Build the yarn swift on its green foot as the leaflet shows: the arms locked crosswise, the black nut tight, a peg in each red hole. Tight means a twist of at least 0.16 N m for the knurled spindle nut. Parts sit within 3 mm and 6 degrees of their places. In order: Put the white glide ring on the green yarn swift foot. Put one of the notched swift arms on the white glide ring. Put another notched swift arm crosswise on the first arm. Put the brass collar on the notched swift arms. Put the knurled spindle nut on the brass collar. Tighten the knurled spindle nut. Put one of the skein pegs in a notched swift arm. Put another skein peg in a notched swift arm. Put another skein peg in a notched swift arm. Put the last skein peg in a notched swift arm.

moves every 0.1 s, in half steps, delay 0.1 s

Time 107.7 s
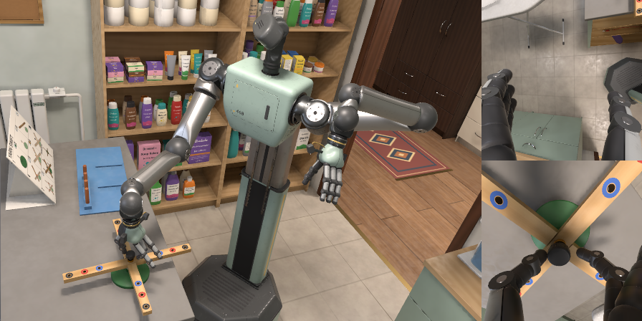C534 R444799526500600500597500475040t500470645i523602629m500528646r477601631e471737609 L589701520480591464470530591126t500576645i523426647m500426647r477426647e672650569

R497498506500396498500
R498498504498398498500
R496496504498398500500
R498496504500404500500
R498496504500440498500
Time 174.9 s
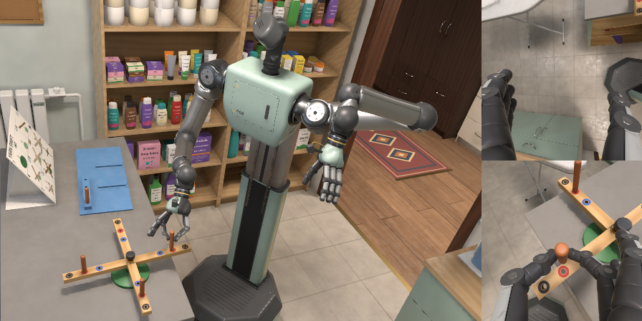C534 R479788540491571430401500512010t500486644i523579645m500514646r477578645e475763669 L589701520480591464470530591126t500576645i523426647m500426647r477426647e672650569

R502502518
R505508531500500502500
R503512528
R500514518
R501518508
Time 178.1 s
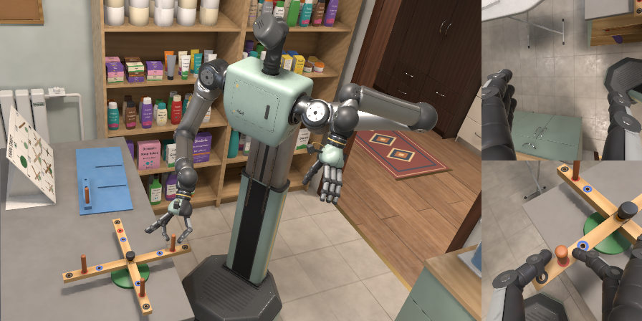C534 R480793545491571430401499512027t500477644i523600632m500522646r477599632e472762675 L589701520480591464470529591126t500576645i523426647m500426647r477426647e672650569

R487424513504506502500i500504496r500504497
R467414529510514505500i500504496
R443416546513522507500r500503497
R423428560513528507500r500501499
R412450569511532507500e508502503
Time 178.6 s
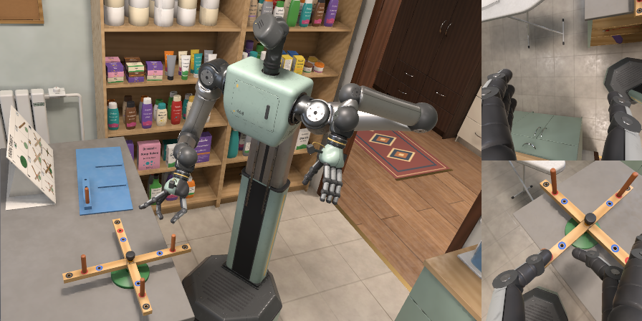C534 R470772552479574436403493524027t500477644i523600632m500522646r477603629e477764672 L590701520480591464470529591126t500576645i523426647m500426647r477426647e672650569

R403464576508532505500e500498520
R399476578504532502500e501498530
R399484580504532502500e504498535
R399490578502532502500e501496532
R399496578502532502500e499494532
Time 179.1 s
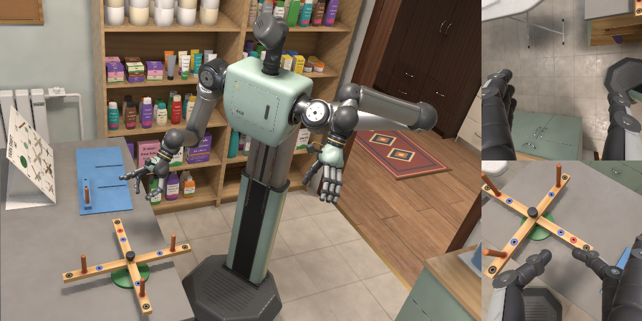C534 R444765572460577450414489550027t500477644i523599632m500522646r477603629e482764678 L589701520480591464470530591126t500576645i523426647m500426647r477426647e672650569

R399500578502532502500e497494528
R397502578502532502500
R399508576500532502500
R399516578500532502500
R399526578498530500500
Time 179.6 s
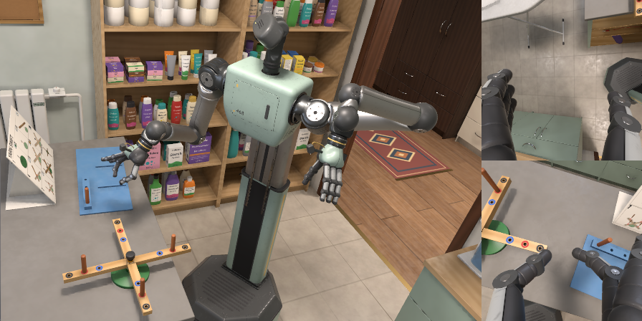C534 R413767595446577466435487575027t500477644i523599632m500522646r477603629e484763685 L589701520480591464470529591126t500576645i523426647m500426647r477426647e672650568

R406540572492526499500
R414556567488524501500
R427576561486518502500e533502514
R440592552483514504500e530498521
R458598538485510504500e519494530
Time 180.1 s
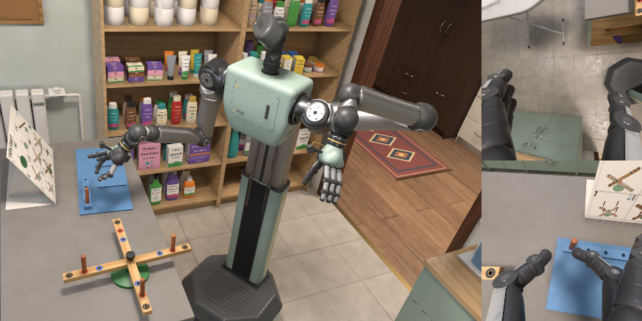C534 R393782610440574469449496586027t500477644i523599632m500522646r477603629e492765684 L589701520480591464470529591126t500576645i523426647m500426647r477426647e672650569

R475590524492504503500e509494527
R489568511496502504500
R498546504
R502520502
hold
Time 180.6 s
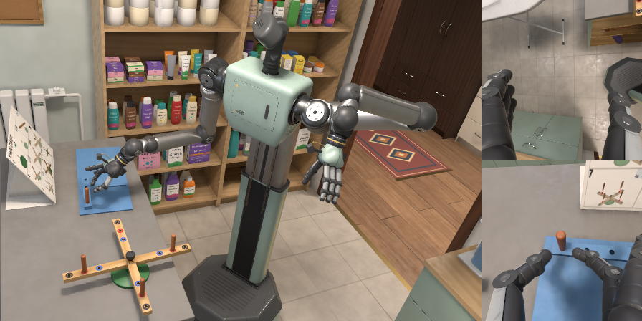C534 R388800614438571467453500588027t500477644i523599632m500522646r477603629e495764689 L589701520480591464470530591126t500576645i523426647m500426647r477426647e672650568

hold
hold
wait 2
R500500500
R500500500
hold
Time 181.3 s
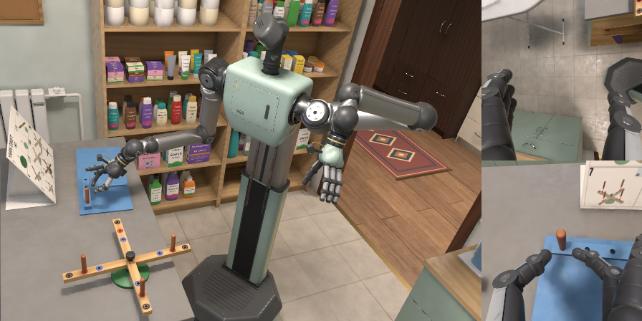C534 R388800614438571467453500588027t500477644i523599632m500522646r477603629e495764689 L589701520480591464470530591126t500576645i523426647m500426647r477426647e672650568

hold
R492508497
R483518494
R477524491
R475524489
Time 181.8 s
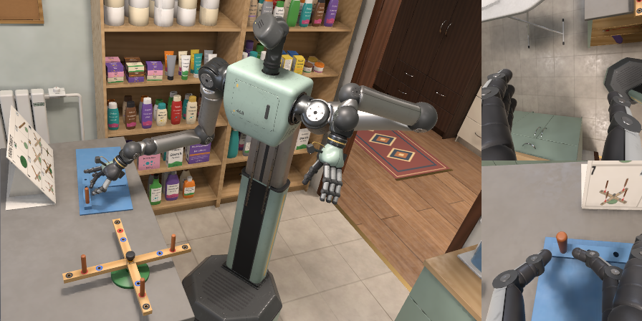C534 R386803613438571467453500588027t500477644i523599632m500522646r477603629e494764688 L589701520480591464470530591126t500576645i523426647m500426647r477426647e672650568

R477522490
R481518494
R490510497
hold
hold
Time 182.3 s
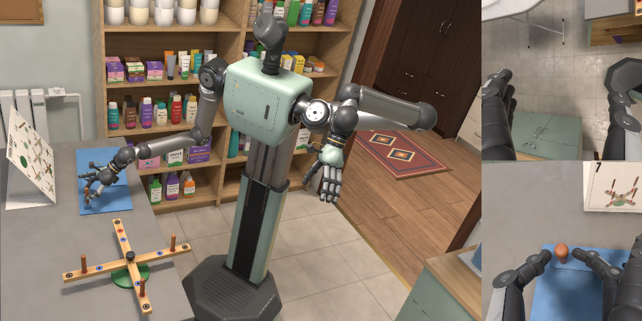C534 R381808610438571467453500588027t500477644i523599632m500522646r477603629e489764684 L589701520480591464470530591126t500576645i523426647m500426647r477426647e672650569

hold
Rt500502501i500503497m500498501
Rt500504501m500496501
Rt500504500m500496500
Rt500505500m500494500
Rt500506500m500494500
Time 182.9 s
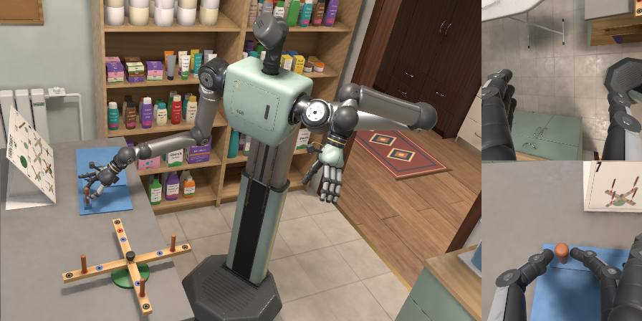C534 R381808610437571467453500588021t500480645i523599633m500519647r477603629e489764684 L589701520480591464470530591126t500576645i523426647m500426647r477426647e672650568

Rm500495500
Rt500505500m500494500
Rt500503499m500495498
Rt500508496i500502499m500486494r500496504
Rt500514494i500498501m500478489r500494505
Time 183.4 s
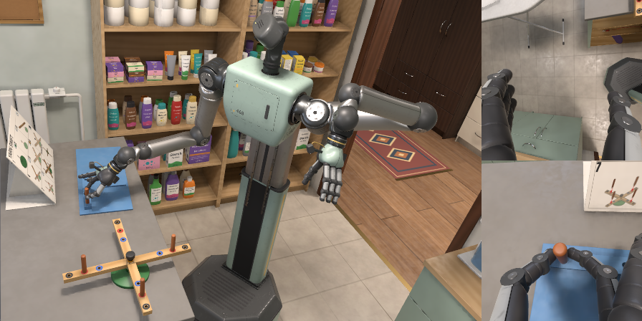C534 R381808610437571467453500588011t500484645i523599632m500514647r477602629e490764684 L589701520480591464470530591126t500576645i523426647m500426647r477426647e672650568

R500492502t500516493i500495504m500477488r500494505
R500478502i500494505m500477488r500494505
R502464502t500513494i500493505m500480491r500494505
R502456502t500508497i500493505m500487495r500494505e496500502
R507444495500498498500t500507497m500490496r500494504e492500497
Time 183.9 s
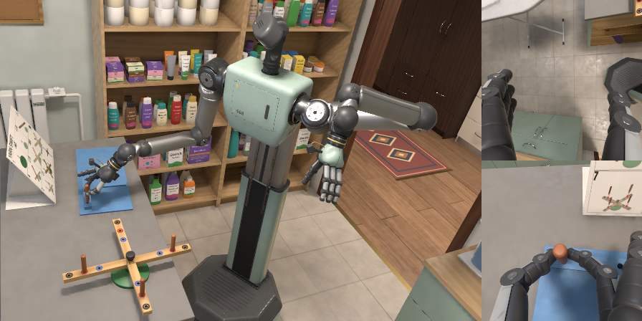C534 R381803610437571467453500588009t500485645i523592638m500513646r477594636e490764684 L589701520480591464470530591126t500576645i523426647m500426647r477426647e672650569

R514428483503494494500i500495503m500489496r500496503e490502483
R530424463505490492500m500488495r500497502e491504467
R551434439507484493500r500497502e497506455
R567450421507478495500t500509496i500497502m500485494r500499500
R574468413504474498500t500511496i500497502m500483493r500499500
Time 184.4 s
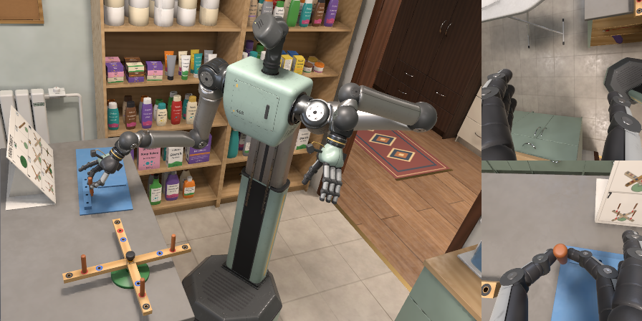C534 R392784597445575463442498582010t500485645i523585642m500513646r477587641e488765676 L589701520480591464470530591126t500576645i523426647m500426647r477426647e672650569

R576486412502472498500t500509496m500485494r500498501
R576496412500472498500t500507497i500499500m500488495r500495503
R576500412498472500500t500507498i500501499m500489496r500495503e492500485
R574504409498472502500i500500499e485498488
R569508417496474502500t500508497i500498501m500488495e491500487
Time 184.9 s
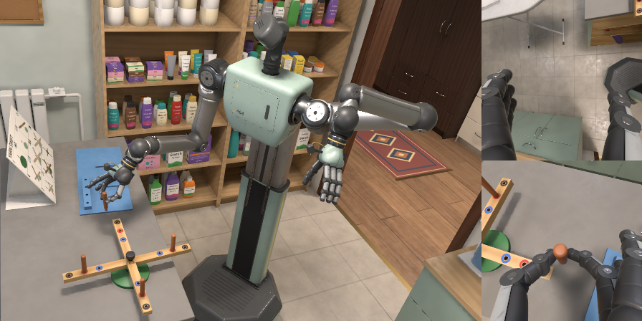C534 R411783575455575452425497566010t500485645i523583643m500513646r477583643e487766672 L589701520480591464470530591126t500576645i523426647m500426647r477426647e672650569

R562512430492478503500t500507497i500496502m500489496
R548514447490482503500t500509497i500496502m500487495
R529516469492488501500t500508497m500488495
R518514484494492501500t500507497m500489496
Ri500498500
